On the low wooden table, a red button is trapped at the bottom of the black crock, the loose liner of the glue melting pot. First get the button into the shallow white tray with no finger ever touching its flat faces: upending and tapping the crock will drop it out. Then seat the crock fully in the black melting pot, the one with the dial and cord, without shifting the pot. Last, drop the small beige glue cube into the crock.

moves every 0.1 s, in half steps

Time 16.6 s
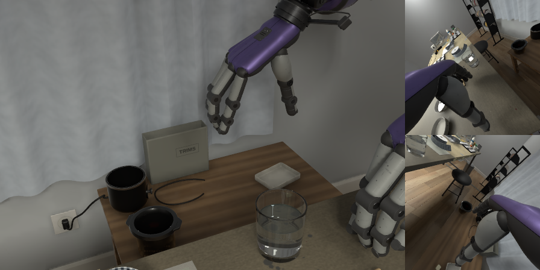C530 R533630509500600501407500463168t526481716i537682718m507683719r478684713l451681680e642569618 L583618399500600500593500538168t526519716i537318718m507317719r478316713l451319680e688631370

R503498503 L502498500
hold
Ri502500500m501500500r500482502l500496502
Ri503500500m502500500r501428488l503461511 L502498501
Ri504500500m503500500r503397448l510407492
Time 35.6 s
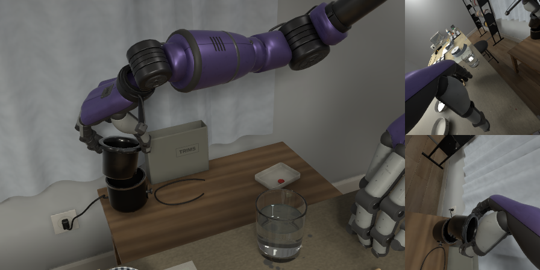C530 R440655522510590542402501522111t527511718i541644719m511652720r483575598l461573589e570597551 L583618399500600500593500538168t526519716i537318718m507317719r478316713l451319680e688631370

hold
hold
hold
R500510498523500486500
R495522495545500473500
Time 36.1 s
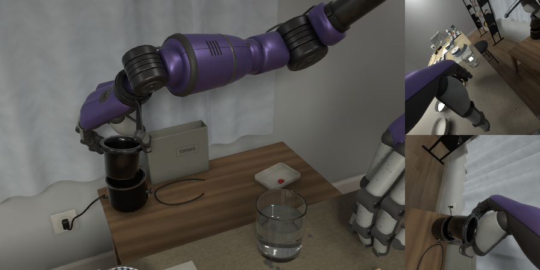C530 R440657523516584551403505523111t527511718i541645719m511653720r483575598l461573589e568596548 L583618399500600500593500538168t526519716i537318718m507317719r478316713l451319680e688631370

R491524488538500479500
R498516492517498492500
R505514503
R503524503
R502536500499498504500
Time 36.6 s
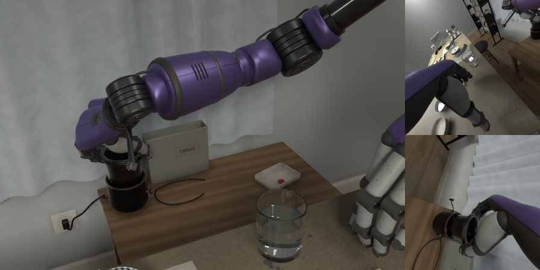C530 R440665523523576561403510524111t527511718i541645719m511653720r483575598l461573589e561594536 L583618398500600500593500538168t526519716i537318718m507317719r478316713l451319680e688631370

R504538499
R504538499
R502540500
R502542500
R504536499
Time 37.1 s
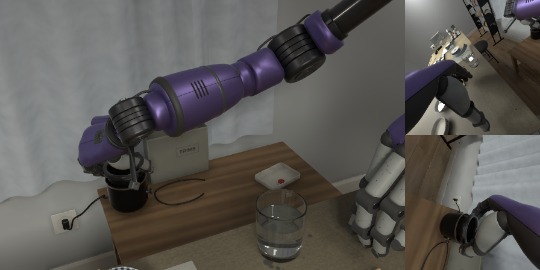C530 R439676523522575562403509524111t527511718i540644719m511652720r483575598l461573589e562597532 L583618398500600500593500538168t526519716i537318718m507317719r478316713l451319680e688631370

R504528499t498531498i498491500
R506532499
R506534501t503532499i502490500m499482498
R508528500
R506508501
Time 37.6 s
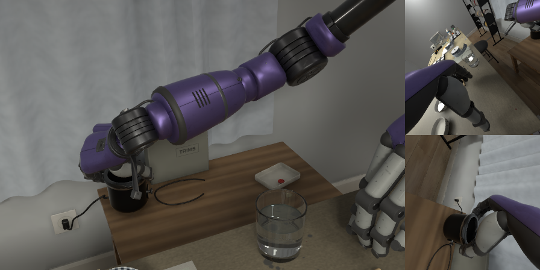C530 R439681523521576562403507524114t526510718i540648720m511652719r483575598l461573589e563598530 L583618398500600500593500538168t526519716i537318718m507317719r478316713l451319680e688631370

hold
hold
hold
R502494500500500500500
hold
R502496500t501532498i499486499
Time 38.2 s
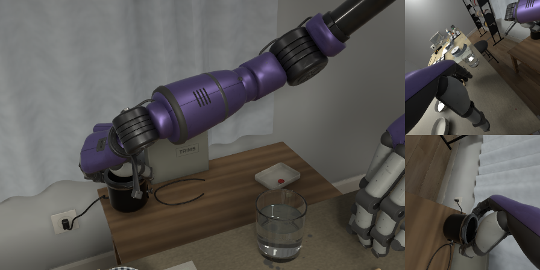C530 R439681523521576562403507523114t526510718i541648720m511652719r483575598l461573589e563598531 L583618399500600500593500538168t526519716i537318718m507317719r478316713l451319680e688631370

hold
Rt500530499m500484498
R502498501t500515500i500493500m500492499
Rt500499500i501500500m500500501l500500501
Rt500499500i500502500m500502500l500500501
Rt500498500i500503500m500503500l501500500
Rt500497500i500504500m500504499r501500500l500500499
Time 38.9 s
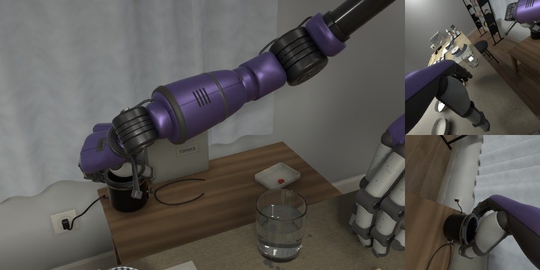C530 R439681523521576562403508523119t526507718i540650720m511654720r483575598l461573589e563598531 L583618399500600500593500538168t526519716i537318718m507317719r478316713l451319680e688631370

Rt500492500i500512500m500508500r501497504l501498503
Rt500493500i501511500r500498507l501496506
Rt500497500r500495509l501497510
Rt500501500r500498510l501499505
Rr500500507l501500503
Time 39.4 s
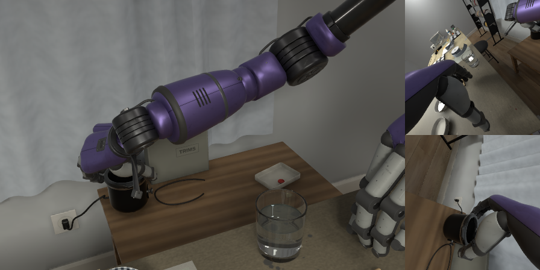C530 R439681523521576562403508523134t526501718i541662720m512662720r484570609l462569598e563598531 L583618399500600500593500538168t526519716i537318718m507317719r478316713l451319680e688631370

R504490499500500498500r499501506l501500503
R504478501r499500504l500501505
R508460500r499500503l501500503
R517448502498500499500m499500500r500499503l501499504
R544454504494498499500t500509500i500492500m499491500
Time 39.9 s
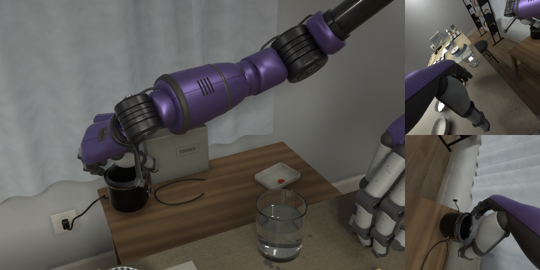C530 R442672522520577561403508522134t526502718i542663719m511662720r483570615l463569603e564598535 L583618398500600500593499537168t526519716i537318718m507317719r478316713l451319680e688631370

R578472508489494498500t500512500i500501500m500488500
R605492510487492497500t500511500i500501500m500488500
R616502512486492495500t500510500m500488500e563520576
R620510511485492489500t500510500i501495501m500488500e562512570
R620516511484490485500t500509500i502491503m500488500e560506564
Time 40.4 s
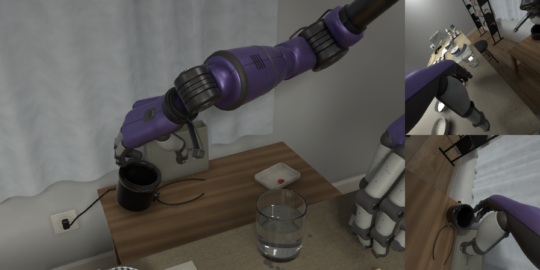C530 R467668523507586551400503509119t527519718i538689713m511641720r483570616l463568604e586603563 L583618399501600500593499537168t526519716i537318718m507317719r478316713l451319680e687631370

R619518509484490483500t500509500i503485505m500487500e559502558
R623522506483488481500t500508500i505478508m500487500e556496557
R624528504485486479500t500508500i506473511m500487500
R618526503485484481500t500506500i504480508m500487500
R592508513487486487500t499506500m500494500
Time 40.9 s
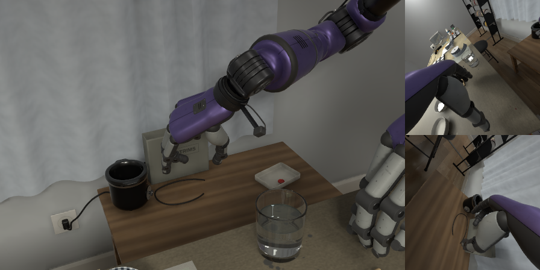C530 R495671523503593538400506495091t527531718i542675720m511621720r483570616l463568604e610599587 L583618399501600500593499537168t526519716i537318718m507317719r478316713l451319680e687631370

R583506513487490487500t499505500m500495500e531460554
R580508510486492491500t500506500i500501500e527452553
R578508510486492493500t500507500e532456548
R578510510488492495500t500508500
R572510510488492495500t500508500i500501500
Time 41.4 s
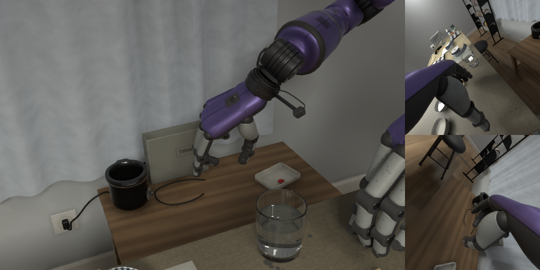C530 R516673524502597525402507483080t526541718i542677720m511618720r483570616l463568604e625585605 L583618399501600500593499537168t526519716i537318718m507317719r478316713l451319680e688631370

R568510509488492495500t500499499i500498500m500498499r500500499
R568508509489492496500t501507497i499492501m500494497r500501496l501501497
R570510508489492496500t500501500i500493500m500501500r500500499l501500500
R572512508489494496500t500500501i500491499l500500501e547484516
R572514508491494498500i500492499r500500502e568510500
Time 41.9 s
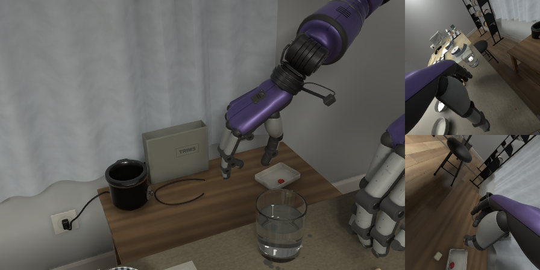C530 R534675524501599514404505474072t526543718i541666720m511618719r483570615l463569604e642573616 L583618399501600500593499537168t526519716i537318718m507317719r478316713l451319680e688631370

R580518508489492498500t500499500i500491499m500501500e597530485
R588522508489490498500t500501500i500489500e622538475
R592528507489492498500t500502500i500488500e615526475
R588534508489494498500t500501500i500487500e595512477
R574536507491494498500t500501500i500488500e562504485
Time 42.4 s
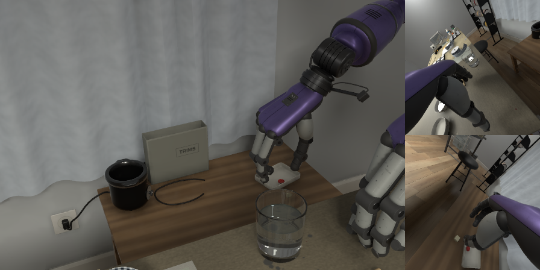C530 R556682525500600503407501464062t526544718i541648719m511618719r483570616l462569605e677575612 L583618398501600500593499538168t526519716i537318718m507317719r478316713l451319680e687631370

R548536505493496497500t500501500i500488500e523504493
R525528502495498497500i500488500
R509514502i500488500
Rt500501500i500488500
Ri500488500
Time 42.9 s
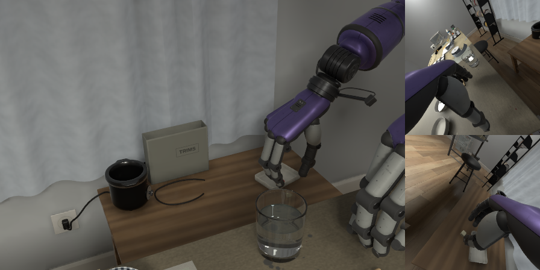C530 R561686525501600500407501463052t526545718i541629719m511618719r483570616l462569605e683573611 L583618399500600500593500538168t526519716i537318718m507317719r478316713l451319680e688631370

Ri500488500
Rt500507499i500498500m500496499r500500499l501500499
Rt501518496i499496498m500492497r500500495l501501495
R500500500t500500499i500499500m500499500r499500500l501500500
Rt500493501i500496500m500504501r500500501
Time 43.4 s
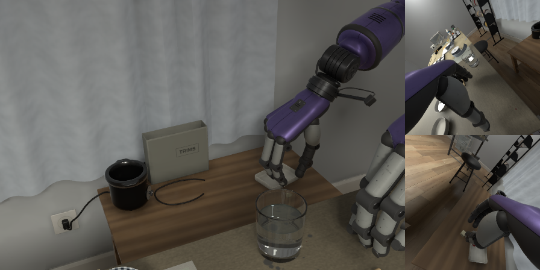C530 R560687525501600500407501463037t527554716i541620719m511614718r483570614l463569603e683573611 L583618399500600500593500538168t526519716i537318718m507317719r478316713l451319680e688631370

Rr500500503l500499503
R502498500
hold
R502500500t500502500i500498500m500498500
R500516500500500502500t500503500i501500500m500499500
R499536502t500502500i500499500m500498500
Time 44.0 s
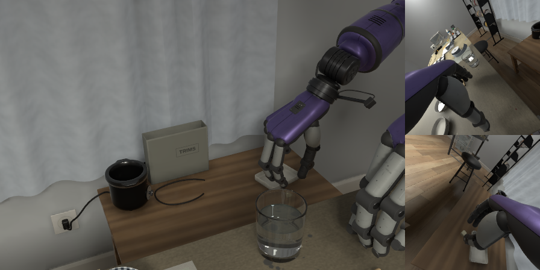C530 R560689525501600501407501463043t527548717i542617719m511617719r483570616l463568604e683575611 L583618398500600500593500538168t526519716i537318718m507317719r478316713l451319680e688631370

R500548502t500503500r500500499l500500499
R502550500499502502500t499500500r499500500l501500500
R502544500t500502500r500500499l501500499
R502536501t500498500i500499500r500500501l501500500
R500518502
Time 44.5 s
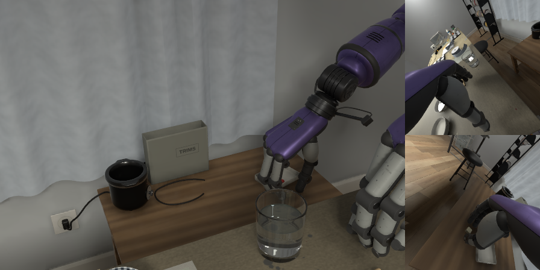C530 R560701525500600500407500463041t526549717i541616719m511616719r483570615l463568604e683582606 L583618399500600500593500538168t526519716i537318718m507317719r478316713l451319680e688631370

hold
R502498500
Rt500503500i500498500m500497500
Rt500505500i500497500m500496500
Ri500497500m500496500
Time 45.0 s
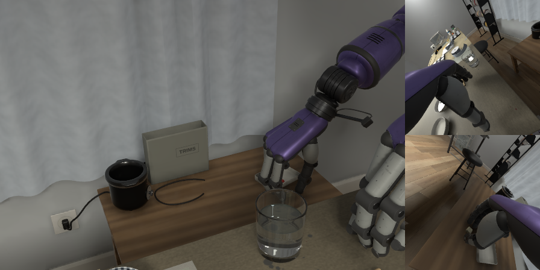C530 R560701525500600500407500464036t527551718i541614719m511613719r483570616l463568604e684582606 L583618399500600500593500538168t526519716i537318718m507317719r478316713l451319680e688631370

Rt500504500i500497500m500496500
Rt500504500i500497500m500496500
Ri500497500m500496500
Rt499504500i500497500m500496500
Rt499504500i500497500m500496500
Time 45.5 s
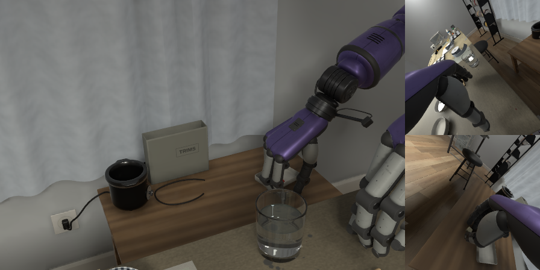C530 R560701525500600500407500464025t526556718i541609719m511607719r483570616l463568604e684582606 L583618399500600500593500538168t526519716i537318718m507317719r478316713l451319680e688631370

Ri500497500m500496500
Rt500504500i500497500m500496500
Rt500504500i500496500m500496500
Rt501500500m500495500
Rt500501500i500501500m500499500
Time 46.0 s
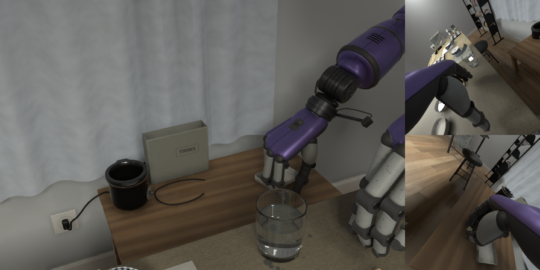C530 R560701525500600500407500464019t526558718i541605719m511602720r483570616l463568604e684582606 L583618399500600500593500538168t526519716i537318718m507317719r478316713l451319680e688631370

Rt501506499i500500499m500499499r500501498l500500499
Rt501512497i499498499m500498498r500500495l500500496
Rt501514495i499494498m500495497r500500495l501501495
Rt500512496m500494497r500500495l502501496
Ri499493498m500493497r500500495l501501496
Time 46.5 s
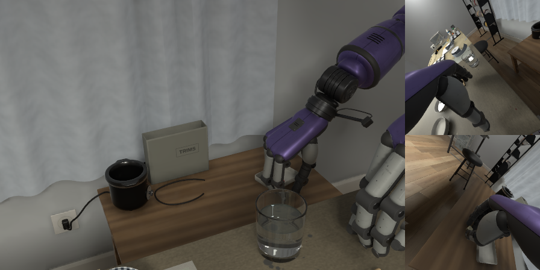C530 R560701525500600500407500464015t527563717i541606719m511603719r483570610l464569599e684582606 L583618399500600500593500538168t526519716i537318718m507317719r478316713l451319680e688631370

Ri499494499r500501495l501501496
Rr500501495l500501496
Rr499501495l500501496
R502496501r499501495l500501496
R502482501
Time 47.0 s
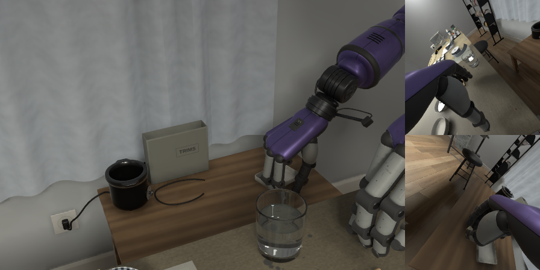C530 R560701525500600500407500464015t527563717i541604719m511603719r483571602l462571592e684582606 L583618399500600500593500538168t526519716i537318718m507317719r478316713l451319680e688631370

R498464500m499493497r500502496l500501497
R475448500
R447442500t499510497r500502498l500502498
R419446498r499503498
R402452501
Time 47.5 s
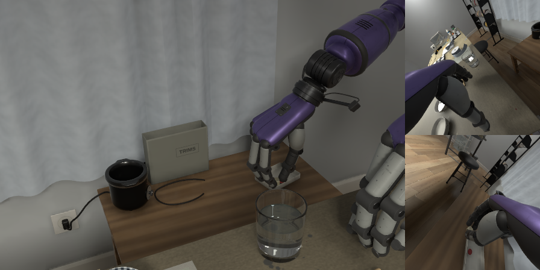C530 R547688525500600500407500464014t527563717i541604719m510603719r483574598l462573589e675579610 L583618399500600500593500538168t526519716i537318718m507317719r478316713l451319680e688631370

R393458501
R391462501
R391464501e376498505
R391464501e381496499
R392466503e391502489
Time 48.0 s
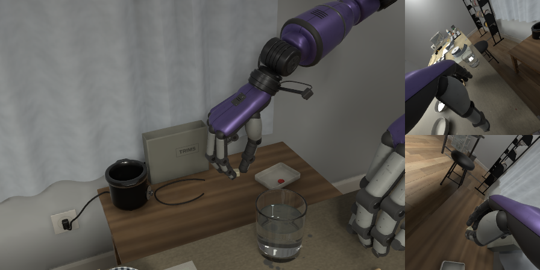C530 R521680525502600501407502463014t527563717i541604719m510603719r482575598l461574589e644576614 L583618399500600500593500538168t526519716i537318718m507317719r478316713l451319680e688631370

R392468503e399506483
R394470502e408510476
R398472502497500507500e419516470
R400474501t498510498e438546453
R402476501e448570438
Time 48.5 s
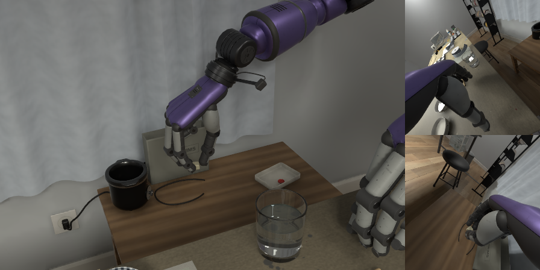C530 R489673526503600501407503462014t527563717i541603719m510603719r482575598l461574589e620577609 L583618398500600500593500538168t526519716i537318718m507317719r478316713l451319680e688631370

R402480501e453586423
R397480500e447584414
R397480498e433566417
R395482500e430564405
R395486500500500508500e430566393
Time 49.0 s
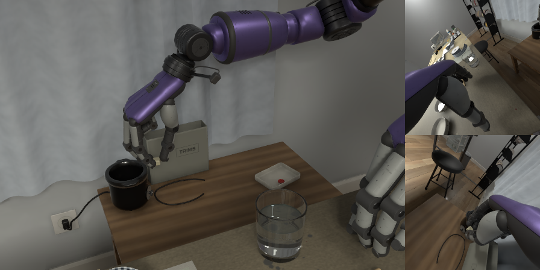C530 R461668526504600500408503462014t527563718i541603719m510603719r482575598l461574589e603592591 L583618398500600500593500538168t526519716i537318718m507317719r478316713l451319680e688631370

R394490496e421544399
R401500497
R421512498
R454526498
R481536498
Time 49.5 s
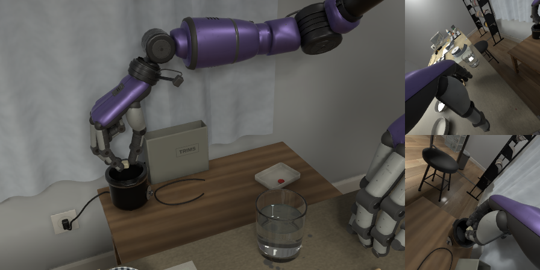C530 R440671526504600500408504461014t527563718i541603719m510603719r482575598l461574589e585595574 L583618399500600500593500538168t526519716i537318718m507317719r478316713l451319680e688631370

R498534499t497510497i500497499
R505520497
R506506499
hold
hold
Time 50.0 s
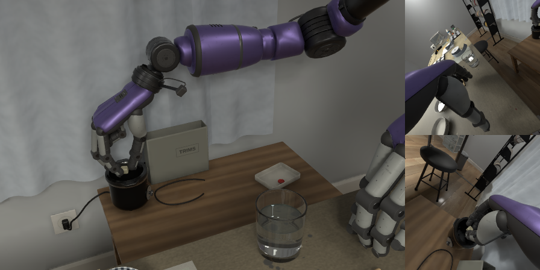C530 R440675526500600500407500462014t526563717i542603719m510603719r482575598l461574589e588597573 L583618399500600500593500538168t526519716i537318718m507317719r478316713l451319680e688631370

Rt499506498i499499499m500495498
Rt500501500i500499500m500499500l500500501
Rt500499500i500501500m500501500l500500501
Rt500498500i500503500m500503500l501500500
Rt500497500i500505500m500504500l501500500
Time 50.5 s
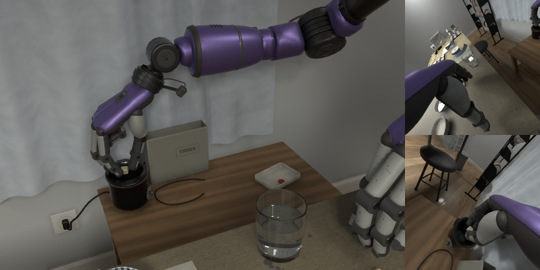C530 R440675526500600500407500462018t526560718i541605718m510605719r482575598l461574590e588597573 L583618399500600500593500538168t526519716i537318718m507317719r478316713l451319680e688631370

Rt500493500i500506501m500505500r500499502l501499502
Rr500500506l500499503
Rr500498506l501497505
Rr500497511l502496510
Rm501501500r500497509
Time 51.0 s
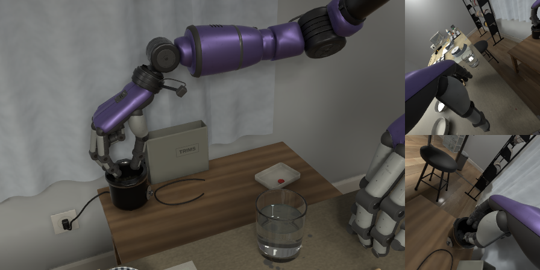C530 R440675526500600500407500462029t526554718i542610719m510610719r482571608l462569598e588597573 L583618399500600500593500538168t526519716i537318718m507317719r478316713l451319680e688631370

R502492501r500501506l500501505
R502476501r500500504l501500503
R500456502t500493500i500506500m500506500r500500503l501500503
R500436502t500488500i500512500m500512500l501499502
R502420500t500489500r500499502l500499502
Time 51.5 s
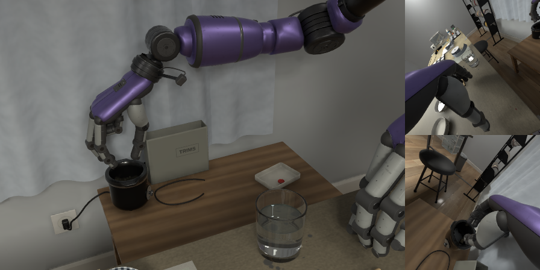C530 R440664526499600500407499462047t526546718i541618719m511619719r483571614l463569603e588595576 L583618399500600500593500538168t526519716i537318718m507317719r478316713l451319680e688631370

R502406500
R502400501i500502500
R502402501l501500500
R502416501
R502438500
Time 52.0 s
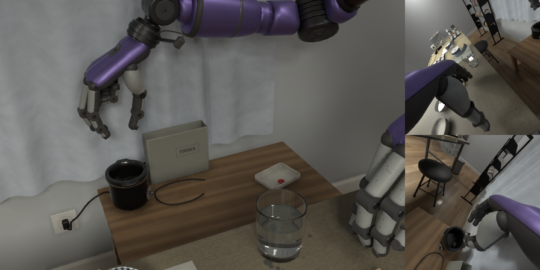C530 R440640526499600501407499462054t526542718i542622719m511622719r483570616l463568604e585588581 L583618399500600500593500538168t526519716i537318718m507317719r478316713l451319680e688631370

R502462500
R502482501498500499500
R502494501
hold
hold
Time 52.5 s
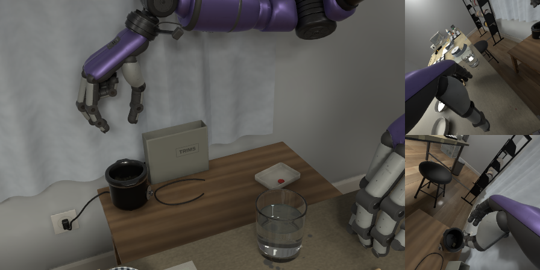C530 R440637526500600500407499462054t526542718i542622719m511622719r483570616l463568604e583586582 L583618399500600500593500538168t526519716i537318718m507317719r478316713l451319680e688631370

R504514499502500501500t500493500i500507500m500506500
R504530499505498503500t500485500i500515500m500515500
R506544499507498503500t501478500i500522500m500522500
R504546499507498503500t501475500i500525500m500525500
R505542497507496504500t500474500i500526500m500526500
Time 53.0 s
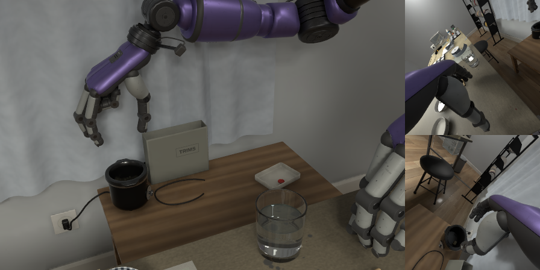C530 R440647526498600505408500461107t527516718i542649720m511649720r483570616l463568604e585589580 L583618399500600500593500538168t526519716i537318718m507317719r478316713l451319680e688631370

R503542497510496506500t500476500i500522500m500523500
R505544497510498506500i500514500
R505546497507498504500
R505546497507496504500
R506544499509496504500
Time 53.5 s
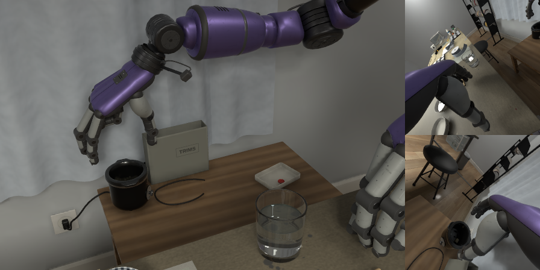C530 R440660525495599513409501458145t526496718i542668720m511668719r483570616l463568604e587592578 L583618399500600500593500538168t526519716i537318718m507317719r478316713l451319680e688631370

R504544499510498506500
R504542499507498504500
R505540497505498503500
R504532499505498503500
R504518499503498503500
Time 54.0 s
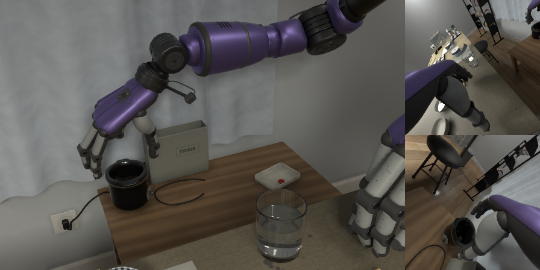C530 R441670525492598519410501456145t526496718i542668720m511668719r483570616l463568604e588596576 L583618399500600500593500538168t526519716i537318718m507317719r478316713l451319680e688631370

R502504501
hold
hold
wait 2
R502496501
hold
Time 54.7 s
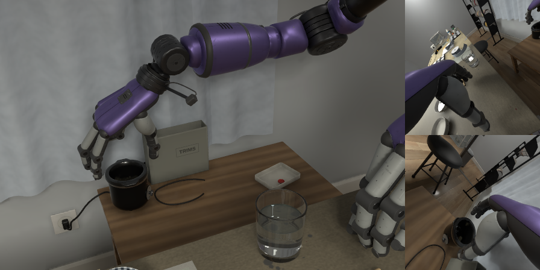C530 R441670525491598519410500456145t526496718i542668720m511668719r483570616l463568604e589596576 L583618399500600500593500538168t526519716i537318718m507317719r478316713l451319680e688631370

hold
hold
R502510501
R500524500
R500538500
R500544500
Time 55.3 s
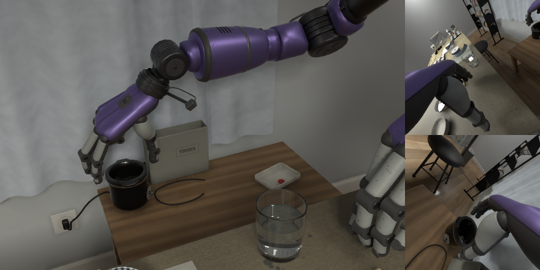C530 R440675525492598519410501456145t526496718i542668720m511668719r483570616l463568604e589597574 L583618399500600500593500538168t526519716i537318718m507317719r478316713l451319680e688631370

R504548501
R502546501
R502542501
R502536500
R504528501
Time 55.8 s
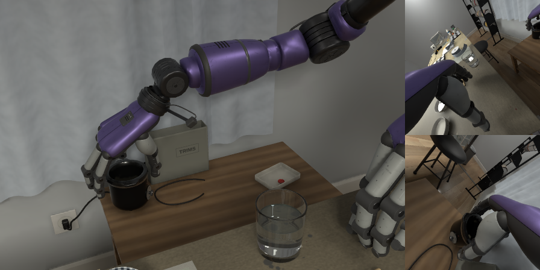C530 R440687525492598519410501456145t526496718i542668720m511668719r483570616l463568604e589601570 L583618399500600500593500538168t526519716i537318718m507317719r478316713l451319680e688631370

R502518501
R502508501
hold
hold
Rt500504500i500497500m500496500
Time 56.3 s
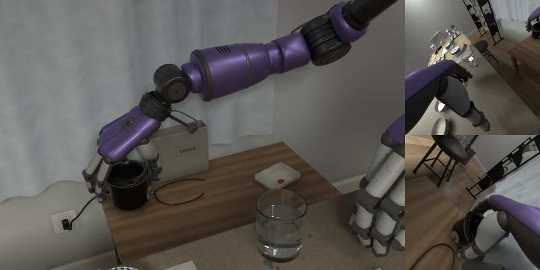C530 R440691525491598519410501456145t526496718i542668720m511668719r483570616l463568604e590602570 L583618399500600500593500538168t526519716i537318718m507317719r478316713l451319680e688631370

Ri500496500m500495500
Rt500504500
Rt500504500i500496500m500495500
Rt500504500i500496500m500495500
Rt500504500i500496500m500495500
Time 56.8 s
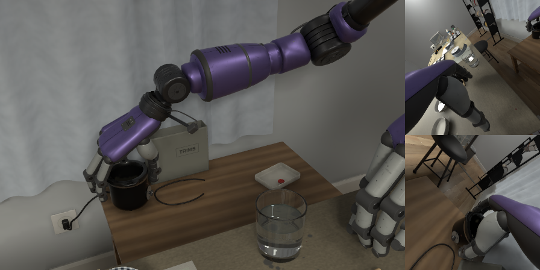C530 R440690525491598519410500456132t527503718i542661720m511660719r483570616l463568604e590602570 L583618399500600500593500538168t526519716i537318718m507317719r478316713l451319680e688631370

Rt500504500i500496500m500495500
Ri500496500m500495500
Rt500504500i500496500m500495500
Ri500496500m500495500
Rt499504500i500496500m500495500
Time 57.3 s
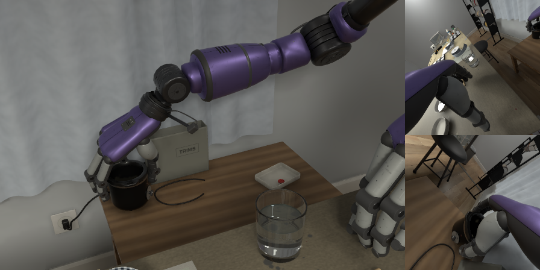C530 R440690525491598519410500456120t527508718i541655720m511653719r483570616l463568604e590602570 L583618399500600500593500538168t526519716i537318718m507317719r478316713l451319680e688631370

Rt499504500i500496500m500495500
Ri500496500m500495500
Rt500503500i500496500m500495500
Rt500499500i500496500m500495500
Ri500496500m500499500
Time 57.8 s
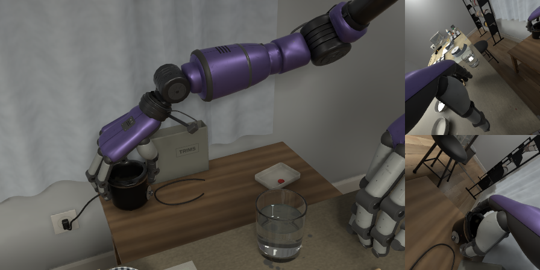C530 R440690525491598519410500456110t526511718i541649720m511646720r483570616l463568604e590602570 L583618399500600500593500538168t526519716i537318718m507317719r478316713l451319680e688631370

Ri500496500
Ri500495500
Ri500495500
Rt500501500i500500499
Rt501507500i500497500m500496499r500500498l500501498
Rt501515500i499494500m500493499r500500495l501500495
Rt501518500i499491500m500491498r500500495l501501495
Rr500500495l501501496
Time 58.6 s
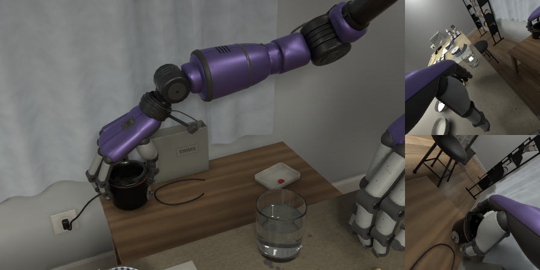C530 R440691525491598519410500456106t526513718i541645719m511645719r483570611l463569600e590602570 L583618399500600500593500538168t526519716i537318718m507317719r478316713l451319680e688631370

Rt501518499i499490499m500489498r500501495l501501496
Rr500501495l501501496
Rr500501495l501501496
Rr500501495l500501496
R502496500500496502500
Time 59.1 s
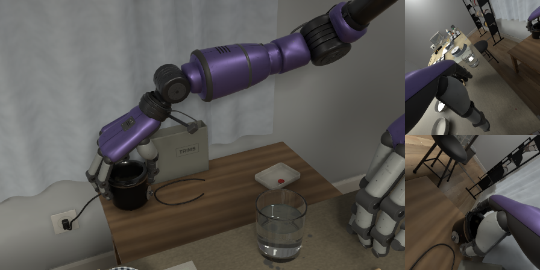C530 R440691525491598519410500456105t526512718i541644719m511644719r483571603l463571593e590602570 L583618399500600500593500538168t526519716i537318718m507317719r478316713l451319680e688631370

R502496500499492502500t500519500r499501495l500501496
R501496498498484500500
R501496498500480500500r499502497l500501497
R501496496500478500500
R501496496498476500500r500503498l500501499
